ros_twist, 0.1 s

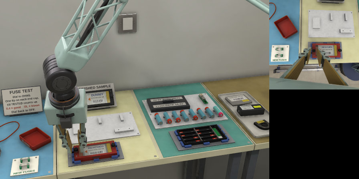R 329 -818 52, -24 -15 -96, -58 81 2, 29. Base. Camera 994 -158 768, -75 -47 -48, -53 85 -1

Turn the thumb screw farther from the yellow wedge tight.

twist: {linear: {x: -0.009, y: -0.004, z: -0.013}, angular: {x: 0.37, y: -0.50, z: -0.01}}
gripper: {position: 0.029}
cmd_vel: {linear: {x: 0.000, y: 0.000}, angular: {z: 0.00}}
